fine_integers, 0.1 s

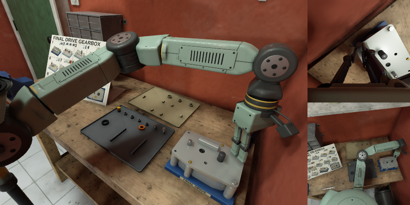R 774 -233 96, 3 -9 -100, -99 14 -4, 17. Base. Camera 410 -372 432, 40 74 -54, 89 -46 4
77381,-23285,9611,20301,-23462,1309,1741,0,0,0

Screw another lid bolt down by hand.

77367,-23319,9595,20775,-23009,1316,44,-7,2,0
